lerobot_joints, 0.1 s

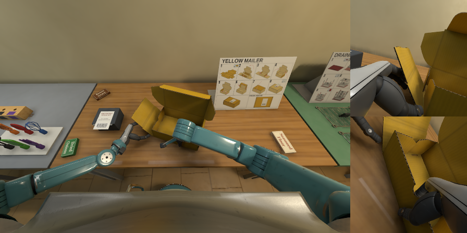R joints 38 15 -69 105 16 -97 58, 361 -29 19, -27 -15 -95, 95 15 -29, 0, tips 22 40 123, 18 51 123, 4 45 121. L joints 17 53 -64 102 100 25 9, 428 154 40, 35 -81 -47, -94 -29 -19, 50, tips 15 -14 124, 21 -78 125, 4 -79 125. Torso joints 347. Base. Head 0 55. Camera 125 0 593, 58 0 -82, 0 -100 0
{"right_j1.pos": 37.7, "right_j2.pos": 14.7, "right_j3.pos": -68.6, "right_j4.pos": 105.4, "right_j5.pos": 15.5, "right_j6.pos": -97.3, "right_j7.pos": 58.3, "right_grip.pos": 0, "right_thumb_x.pos": 21.8, "right_thumb_y.pos": 39.7, "right_thumb_z.pos": 123.4, "right_index_x.pos": 17.6, "right_index_y.pos": 50.7, "right_index_z.pos": 122.9, "right_middle_x.pos": 4.1, "right_middle_y.pos": 44.8, "right_middle_z.pos": 121.3, "left_j1.pos": 17.5, "left_j2.pos": 52.8, "left_j3.pos": -64.4, "left_j4.pos": 102.1, "left_j5.pos": 99.6, "left_j6.pos": 25.4, "left_j7.pos": 9.0, "left_grip.pos": 52, "left_thumb_x.pos": 15.1, "left_thumb_y.pos": -14.1, "left_thumb_z.pos": 124.2, "left_index_x.pos": 21.5, "left_index_y.pos": -78.3, "left_index_z.pos": 124.9, "left_middle_x.pos": 3.7, "left_middle_y.pos": -78.9, "left_middle_z.pos": 125.0, "t1.pos": 347.4, "forward.pos": 0.0, "left.pos": 0.0, "turn_left.pos": 0.0, "pan.pos": -0.1, "tilt.pos": 54.8}

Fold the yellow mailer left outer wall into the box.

{"right_j1.pos": 37.2, "right_j2.pos": 14.7, "right_j3.pos": -69.0, "right_j4.pos": 104.2, "right_j5.pos": 15.4, "right_j6.pos": -96.5, "right_j7.pos": 58.3, "right_grip.pos": 0, "right_thumb_x.pos": 19.2, "right_thumb_y.pos": 67.5, "right_thumb_z.pos": 109.6, "right_index_x.pos": 19.8, "right_index_y.pos": 36.2, "right_index_z.pos": 116.2, "right_middle_x.pos": 4.6, "right_middle_y.pos": 41.9, "right_middle_z.pos": 119.8, "left_j1.pos": 20.6, "left_j2.pos": 53.8, "left_j3.pos": -66.1, "left_j4.pos": 100.1, "left_j5.pos": 86.2, "left_j6.pos": 22.6, "left_j7.pos": 15.9, "left_grip.pos": 52, "left_thumb_x.pos": 14.7, "left_thumb_y.pos": -14.5, "left_thumb_z.pos": 124.5, "left_index_x.pos": 22.2, "left_index_y.pos": -78.8, "left_index_z.pos": 125.0, "left_middle_x.pos": 3.7, "left_middle_y.pos": -78.9, "left_middle_z.pos": 125.0, "t1.pos": 346.8, "forward.pos": 0.0, "left.pos": -0.1, "turn_left.pos": 0.0, "pan.pos": -0.1, "tilt.pos": 54.8}
